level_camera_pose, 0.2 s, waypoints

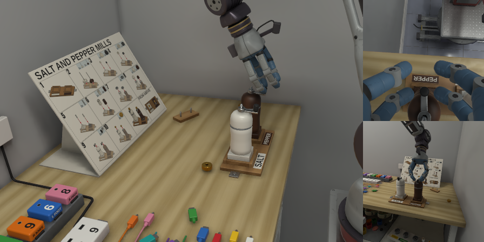R 211 351 921, 45 88 -13, -27 -1 -96, 26, tips 19 -21 147, 18 21 147, -18 21 147, -18 -20 147. Base. Camera 1376, -2 44 90, 100 6 0
R553588480545588487473499404026t500500500i500500500m500500500r500500500 B500500500

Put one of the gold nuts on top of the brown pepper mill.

R552583483544589489475500403031t500497500i500503500m500503500r500497500
